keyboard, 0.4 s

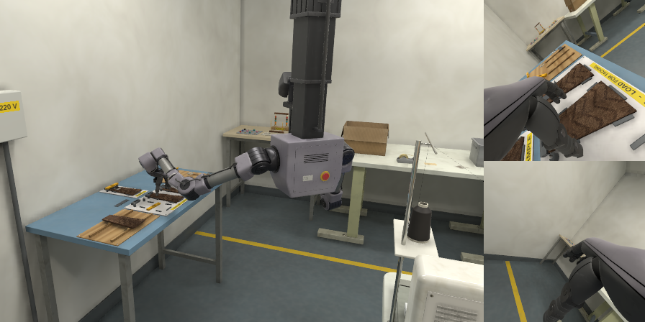R 382 642 2250, -17 88 44, -32 -47 82, 96, tips 15 -12 123, 26 105 124, 5 106 125, -16 106 122, -40 102 103. L -429 727 1911, 0 100 1, -35 1 -94, 88, tips 14 5 124, 25 -98 125, 5 -99 126, -11 -40 66, -27 -38 59. Base. Camera 773, 0 28 96, 100 -1 0

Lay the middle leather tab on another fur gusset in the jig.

L> a35 r8 w8 k1 x1
